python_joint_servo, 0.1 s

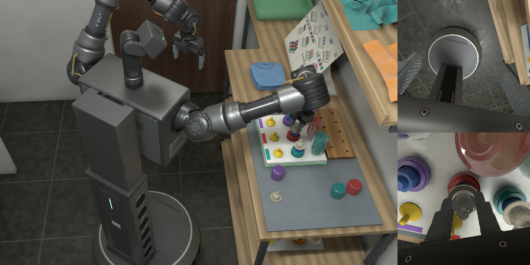R joints -41 129 18 107 -53 19 -23, 457 -494 100, 0 0 -100, -41 -91 0, 30. L joints 152 -4 -123 110 -31 46 -149, 387 -9 286, 0 0 -100, 0 -100 0, 110. Torso joints 673. Base. Camera -781 -737 1458, 56 32 -76, 52 -85 2
right.servo_j([-0.716, 2.248, 0.309, 1.866, -0.930, 0.327, -0.395])
right.gripper.move(0.030)
left.servo_j([2.657, -0.069, -2.142, 1.928, -0.544, 0.806, -2.599])
left.gripper.move(0.110)
torso.move(0.673)
base.move(0.000, 0.000, 0.000)

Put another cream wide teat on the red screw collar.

right.servo_j([-0.726, 2.246, 0.309, 1.865, -0.923, 0.318, -0.395])
right.gripper.move(0.025)
